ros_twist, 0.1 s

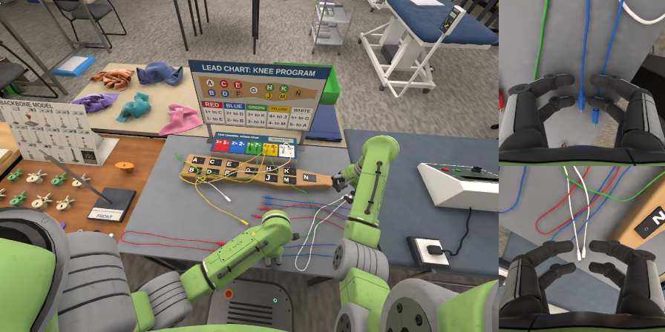R 492 -311 871, 0 0 -100, 79 62 0, 20, tips 19 -18 131, 18 18 130, -18 18 130, -18 -17 130. L 283 -46 758, 0 0 -100, -97 -25 0, 19, tips 19 18 130, 18 -18 131, -18 -18 131, -18 17 131. Base. Camera 104 8 1545, 57 6 -82, 11 -99 0

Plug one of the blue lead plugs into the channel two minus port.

right_twist: {linear: {x: 0.000, y: 0.000, z: 0.000}, angular: {x: 0.00, y: 0.00, z: 0.00}}
right_gripper: {position: 0.019}
right_thumb: {thumb_x: 0.000, thumb_y: 0.000, thumb_z: 0.000}
right_index: {index_x: 0.000, index_y: 0.000, index_z: 0.000}
right_middle: {middle_x: 0.000, middle_y: 0.000, middle_z: 0.000}
right_ring: {ring_x: 0.000, ring_y: 0.000, ring_z: 0.000}
left_twist: {linear: {x: 0.002, y: -0.007, z: -0.006}, angular: {x: 0.00, y: 0.00, z: 0.00}}
left_gripper: {position: 0.019}
left_thumb: {thumb_x: 0.000, thumb_y: 0.000, thumb_z: 0.000}
left_index: {index_x: 0.000, index_y: 0.000, index_z: 0.000}
left_middle: {middle_x: 0.000, middle_y: 0.000, middle_z: 0.000}
left_ring: {ring_x: 0.000, ring_y: 0.000, ring_z: 0.000}
cmd_vel: {linear: {x: 0.000, y: 0.000}, angular: {z: 0.00}}
